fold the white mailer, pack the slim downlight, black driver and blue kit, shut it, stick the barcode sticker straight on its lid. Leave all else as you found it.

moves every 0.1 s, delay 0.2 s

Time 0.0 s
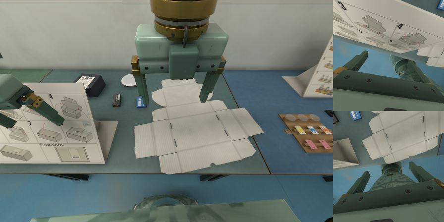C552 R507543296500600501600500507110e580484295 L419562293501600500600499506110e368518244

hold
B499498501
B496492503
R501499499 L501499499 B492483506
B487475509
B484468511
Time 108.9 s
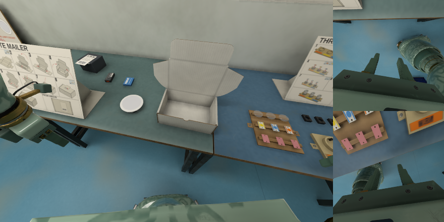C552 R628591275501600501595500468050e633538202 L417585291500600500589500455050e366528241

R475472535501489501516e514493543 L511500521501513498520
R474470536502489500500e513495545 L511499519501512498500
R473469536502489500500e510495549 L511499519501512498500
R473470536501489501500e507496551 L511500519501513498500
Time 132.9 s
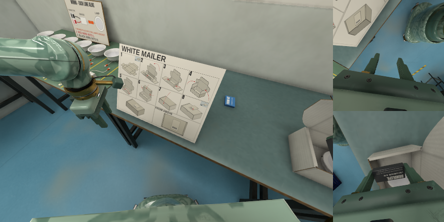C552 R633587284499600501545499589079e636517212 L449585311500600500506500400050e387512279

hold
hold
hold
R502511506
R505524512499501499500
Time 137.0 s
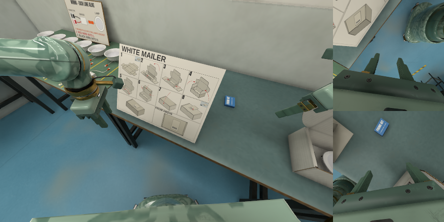C552 R602571316500594534592487537095e641523236 L449585311500600500506500400050e387512279

R488521540510517502500
R488521540510517502500
R488521539510517502500
R489521539510517503500
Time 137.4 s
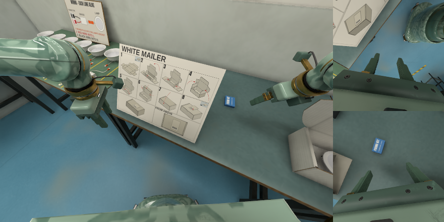C552 R597580333505589546599488512095e640538253 L449585311500600500506500400050e387512279

R489522539510517503500
R489521538509517502500
R490518532509517502500e478526527
R492513526509516502500
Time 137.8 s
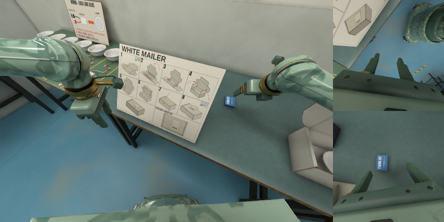C552 R592589350514583555599493485095e633554267 L449585311500600500506500400050e387512279

R496506514507510501500
R499502505
hold
hold
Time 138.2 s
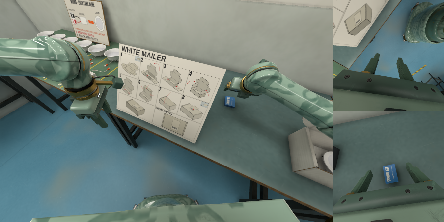C552 R588594361523577559593500464095e625563276 L449585311500600500506500400050e387512279

hold
hold
R499509498
R498518497500499500500
R498522498
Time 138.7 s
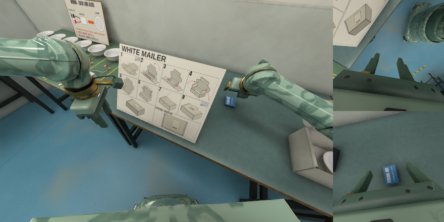C552 R588595361523577560593500464095e625563276 L449585311500600500506500400050e387512279

R499523498
R499522498
R499521499500499500500
R500517499
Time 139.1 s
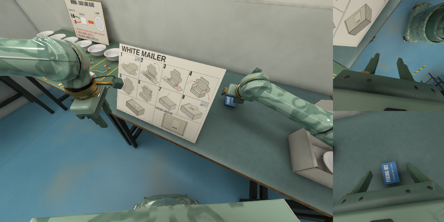C552 R588604361523577560593500464095e625566275 L449585311500600500506500400050e387512279

R500512499
R500507499
hold
hold
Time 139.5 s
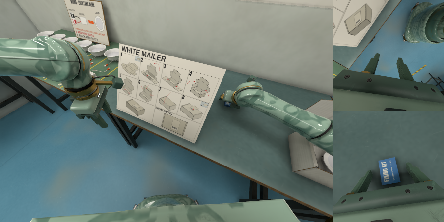C552 R587611360523577560594500465095e624569273 L449585311500600500506500400050e387512279

R500499500500500500460
R500499500500500500460
R500499500500500500460
R500499499500500500460
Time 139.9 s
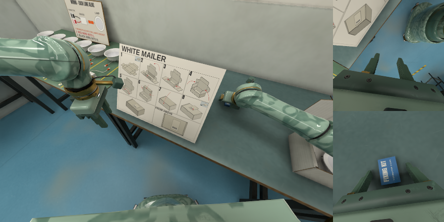C552 R587612360522577560594500465077e624569273 L449585311500600500506500400050e387512279

R500499499500500500460
R500500500500500500490
R500500500500500500490
R500499500501500500490
hold
R500500499500500500500
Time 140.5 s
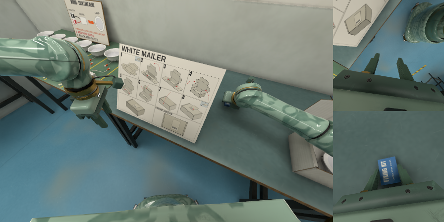C552 R588612361523577560594500465049e624569273 L449585311500600500506500400050e387512279

hold
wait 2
R500490500
R500479500
R500466500
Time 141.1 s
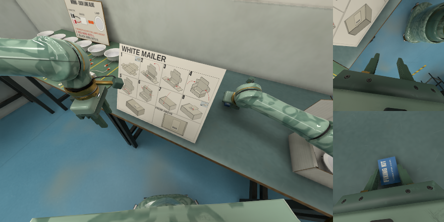C552 R588612360523577560594500465049e624569273 L449585311500600500506500400050e387512279

R499457500499499500500
R499453500496494501500
R498455498493489501500
R496460489491487501500
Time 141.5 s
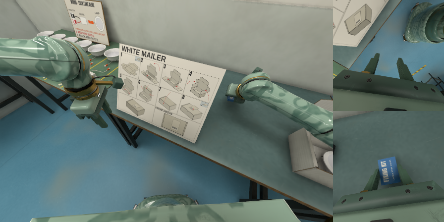C552 R587599360522577560594500466049e625565275 L449585311500600500506500400050e387512279

R495466478491486502500
R493482465491486502500
R492497457491486502500
R492505460490486502500
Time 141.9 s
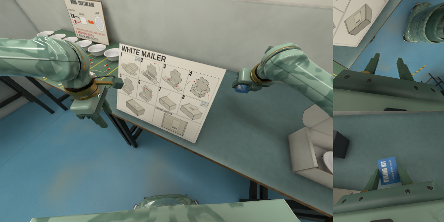C552 R586582355510583554599498484049e629556275 L449585311500600500506500400050e387512279

R494505468491487501500
R496504481494492501500
R498501493497497501500
hold
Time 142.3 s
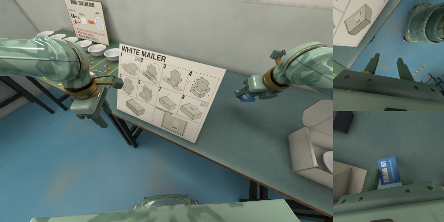C552 R583582340499590544600499504049e635550267 L449585311500600500506500400050e387512279

hold
R500500499
B491497495
B476493486
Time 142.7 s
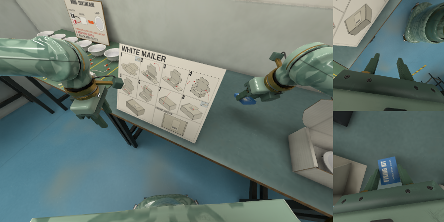C552 R582583338497591542600500507049e635549266 L449585311500600500506500400050e387512279

B463490479
B458488476
B462489478
B474493485
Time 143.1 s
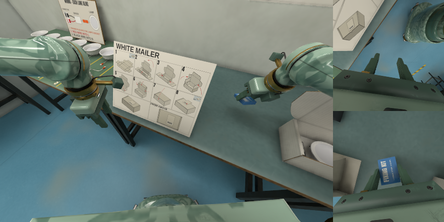C552 R582583338497591542600500507049e635549266 L449585311500600499506499400050e387512279

B488496493
B497495495
B498489492
B496482486
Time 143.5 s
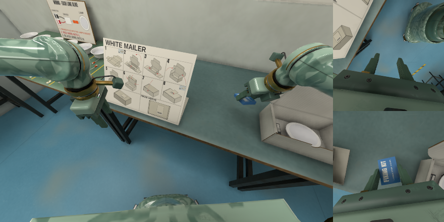C552 R582583338497591542600500507049e635549267 L449585311500600500506500400050e387512280

B494475480
B492469475
B491465471
B490460467
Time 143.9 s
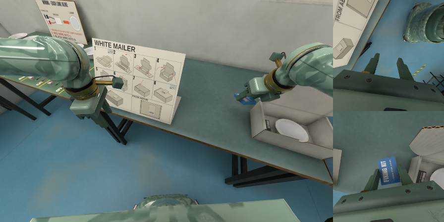C552 R582583338497591542600500507049e635549266 L449585311500600500506500400050e387512279

B489455463
B487452461
B486449459
B487448458
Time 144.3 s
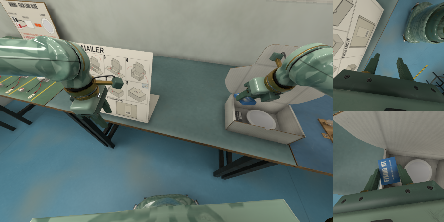C552 R582583338497591542600500507049e635549266 L449585311500600500506500400050e387512279

B486447457
B486448457
B487450459
B487452461
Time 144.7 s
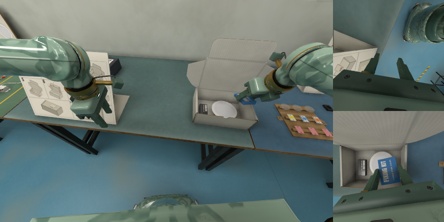C552 R582583338497591542600500507049e635549266 L449585311500600500506499400050e387512279

B488456464
B490460467
B491465471
B493471476
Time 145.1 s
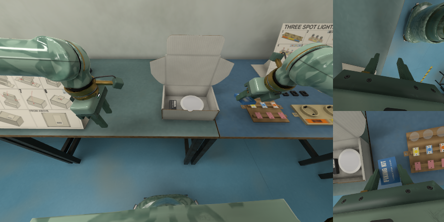C552 R582583338497591542600500507049e635549266 L448585311500600500506500400050e387512279

B495477481
B496483487
B497490492
hold
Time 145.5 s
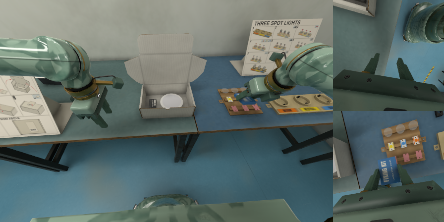C552 R582583338497591542600500507049e635549266 L448585311500600500506500400050e386512279

hold
hold
hold
hold
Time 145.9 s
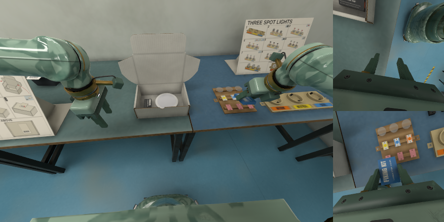C552 R582583338497591542600500507049e635549266 L449585311500600500506500400050e387512279

hold
hold
R490500501
R479500503
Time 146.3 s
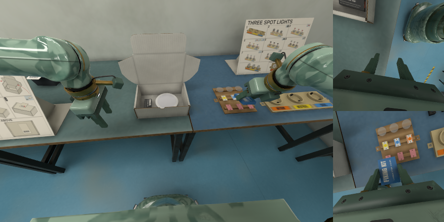C552 R582583338497591542600500507049e635549266 L449585311500600500506500400050e387512279

R467501505
R458502506
R450502507
R445502508
